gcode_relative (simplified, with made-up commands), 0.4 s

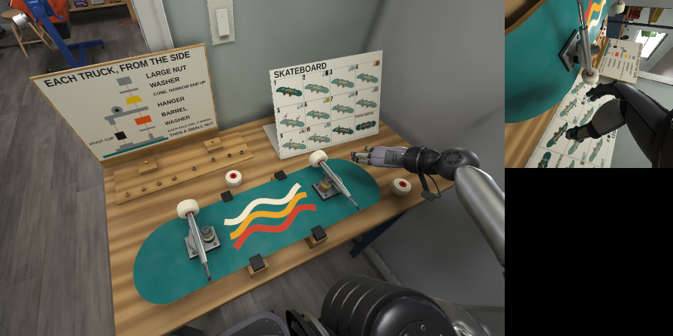R 363 -516 140, 64 -36 -68, 50 87 2, 68, tips 13 -1 104, 20 79 105, 5 79 105, -8 34 55. Base. Head -25 52. Camera 117 -35 635, 56 -26 -79, -42 -91 0

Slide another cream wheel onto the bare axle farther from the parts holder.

G91 G1 X-47.9 Y-73.0 Z-36.5 A0.8 B1.6 C-18.2 S68.2
